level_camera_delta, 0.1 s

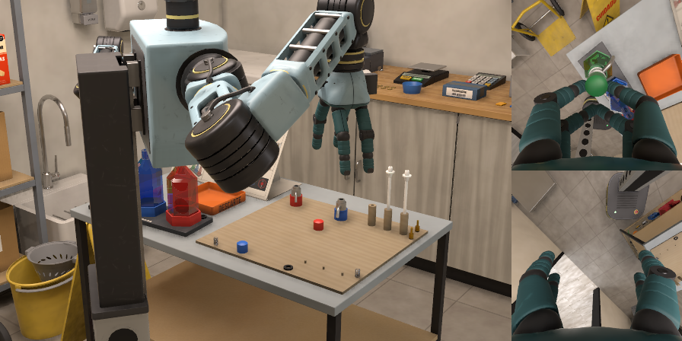R 131 354 1089, 0 100 0, -25 0 97, 112, tips 19 -66 131, 19 66 131, -19 66 131, -19 -66 131. L -424 565 2044, -6 100 7, 94 3 33, 21, tips 18 18 130, 19 -19 131, -19 -5 126, -19 5 126. Base. Camera 839, 0 33 94, 100 1 0

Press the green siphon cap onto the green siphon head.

R500500500500500500500i500500500m500500500r500500500 L501503500500500500485t500470484i501546465m500529478r500471478 B500500500
